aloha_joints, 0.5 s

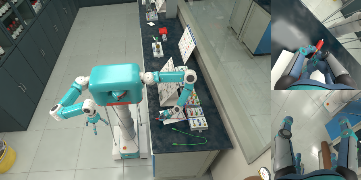R joints 86 40 -46 103 99 -115 -7, 401 -120 1176, 0 0 -100, 0 100 0, 126, tips 0 -73 123, 72 0 123, 0 72 123, -72 0 123. L joints 59 99 -121 121 -21 30 -136, 191 352 862, -3 -71 -70, -3 -70 71, 0, tips 0 -18 96, 7 0 124, 0 17 68, -8 0 124. Torso joints 501. Base. Camera 1050 222 2226, -67 -5 -74, 3 100 -8
[1.036, 1.721, -2.113, 2.109, -0.362, 0.520, -2.379, 0.00, 0.000, -0.018, 0.096, 0.007, 0.000, 0.124, 0.000, 0.017, 0.068, -0.008, 0.000, 0.124, 1.508, 0.700, -0.808, 1.797, 1.736, -2.004, -0.125, 1.00, 0.000, -0.073, 0.123, 0.072, 0.000, 0.123, 0.000, 0.072, 0.123, -0.072, 0.000, 0.123, 0.501, 0.000, 0.000, 0.000]

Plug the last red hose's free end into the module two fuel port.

[1.088, 1.784, -2.122, 2.157, -0.436, 0.548, -2.293, 0.00, 0.000, -0.023, 0.085, -0.003, 0.000, 0.118, 0.000, 0.018, 0.079, 0.002, 0.000, 0.118, 1.508, 0.700, -0.808, 1.797, 1.736, -2.004, -0.125, 1.00, 0.000, -0.073, 0.123, 0.072, 0.000, 0.123, 0.000, 0.072, 0.123, -0.072, 0.000, 0.123, 0.501, 0.000, 0.000, 0.000]
